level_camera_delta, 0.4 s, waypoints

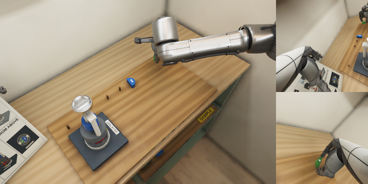R 68 576 619, 0 100 1, 8 -1 100, 22, tips 14 23 134, 16 76 136, 7 47 71, -11 44 63. L -362 400 246, 0 100 0, 19 0 -98, 104, tips 9 10 133, 25 -112 135, 6 -113 135, -11 -113 131. Base. Camera 1491, -2 80 59, 100 2 0

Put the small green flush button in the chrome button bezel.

R453442425499438500485t500511498i501489498m500501497r500502497 L500499500 B500500500
